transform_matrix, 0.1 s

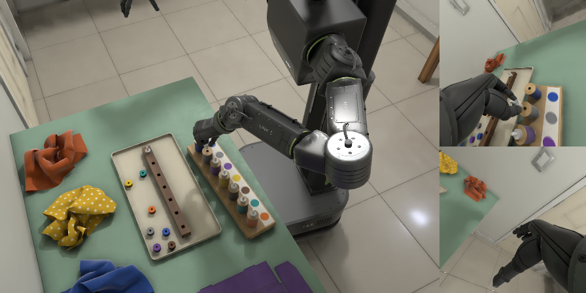R 494 -281 248, 0 0 -100, 100 0 0, 81, tips 13 -10 103, 18 89 104, 3 90 105, -11 90 102, -24 88 86. L 413 185 112, 0 0 -100, -87 49 0, 4, tips 12 -28 104, 13 -52 105, 6 -38 53, -8 -35 47, -18 -35 42. Base. Camera 594 910 1065, -18 -58 -79, -96 29 0
right matrix: 0.000 1.000 -0.002 0.494 1.000 0.000 0.000 -0.281 0.000 -0.002 -1.000 0.248; gripper: 0.081; thumb: 0.013 -0.010 0.103; index: 0.018 0.089 0.104; middle: 0.003 0.090 0.105; ring: -0.011 0.090 0.102; little: -0.024 0.088 0.086
left matrix: -0.492 -0.871 0.001 0.413 -0.871 0.492 0.000 0.185 -0.001 -0.001 -1.000 0.112; gripper: 0.004; thumb: 0.012 -0.028 0.104; index: 0.013 -0.052 0.105; middle: 0.006 -0.038 0.053; ring: -0.008 -0.035 0.047; little: -0.018 -0.035 0.042
base: 0.000 0.000 0.000

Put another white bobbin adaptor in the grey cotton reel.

right matrix: 0.000 1.000 -0.001 0.494 1.000 0.000 0.000 -0.282 0.000 -0.001 -1.000 0.248
left matrix: -0.492 -0.871 -0.002 0.413 -0.871 0.492 0.000 0.186 0.001 0.001 -1.000 0.110; gripper: 0.000; thumb: 0.014 -0.042 0.099; index: 0.016 -0.038 0.100; ring: -0.008 -0.036 0.046; little: -0.018 -0.035 0.043
